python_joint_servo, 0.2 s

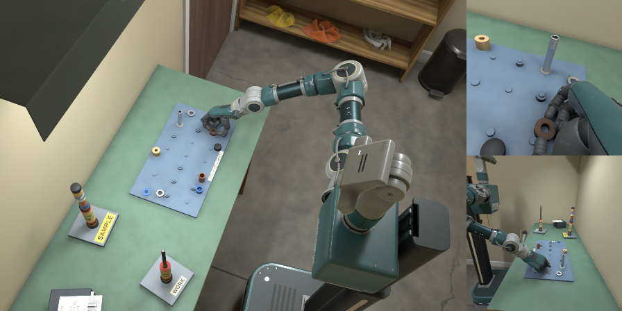R joints 43 89 -74 97 89 -17 31, 481 -426 11, 11 38 -92, 96 -29 -1, 15, tips 17 25 106, 18 66 107, 6 44 73, -10 40 65, -21 39 59. Torso joints 646. Camera 335 460 1332, 3 -52 -85, -97 -22 10
arm.servo_j([0.748, 1.555, -1.290, 1.696, 1.553, -0.295, 0.533])
arm.gripper.move(0.015)
arm.move_thumb(0.017, 0.025, 0.106)
arm.move_index(0.018, 0.066, 0.107)
arm.move_middle(0.006, 0.044, 0.073)
arm.move_ring(-0.010, 0.040, 0.065)
arm.move_little(-0.021, 0.039, 0.059)
torso.move(0.646)

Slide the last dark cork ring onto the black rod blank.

arm.gripper.move(0.000)
arm.move_thumb(0.017, 0.030, 0.104)
arm.move_index(0.018, 0.061, 0.105)
arm.move_middle(0.006, 0.044, 0.070)
arm.move_ring(-0.010, 0.040, 0.062)
arm.move_little(-0.021, 0.039, 0.056)
